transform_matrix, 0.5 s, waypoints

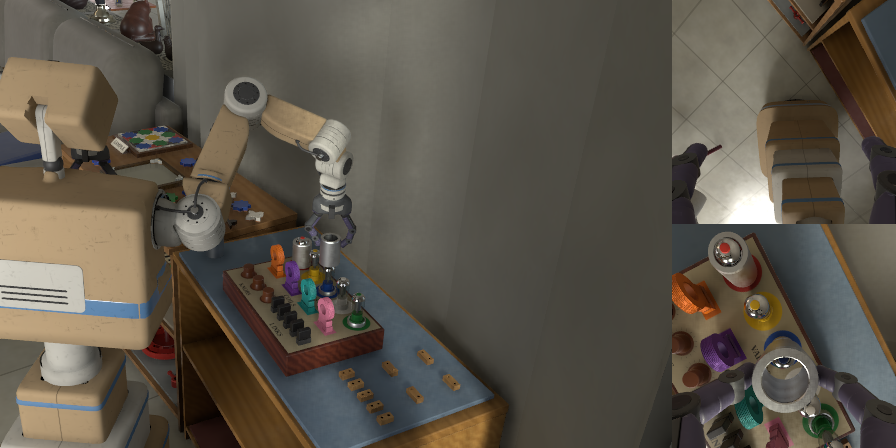R 324 -536 216, 21 0 -98, 3 -100 1, 43, tips 0 -29 145, 0 30 146. L 404 70 255, 0 0 -100, 0 -100 0, 126, tips 0 75 146, 0 -74 147. Base. Camera -1255 -582 1079, 89 2 -46, 5 -100 6
right matrix: 0.978 0.031 0.207 0.324 0.033 -0.999 -0.004 -0.536 0.206 0.010 -0.978 0.216; gripper: 0.043; thumb: 0.000 -0.029 0.145; index: 0.000 0.030 0.146
left matrix: 1.000 0.000 -0.001 0.404 0.000 -1.000 0.001 0.070 -0.001 -0.001 -1.000 0.255; gripper: 0.126; thumb: 0.000 0.075 0.146; index: 0.000 -0.074 0.147
base: 0.000 0.000 0.000

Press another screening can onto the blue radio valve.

right matrix: 0.978 0.031 0.208 0.324 0.031 -1.000 0.007 -0.536 0.208 0.000 -0.978 0.151; gripper: 0.029; thumb: 0.000 0.002 0.133; index: 0.000 -0.015 0.124
left matrix: 1.000 -0.001 0.000 0.404 -0.001 -1.000 0.005 0.069 0.000 -0.005 -1.000 0.254
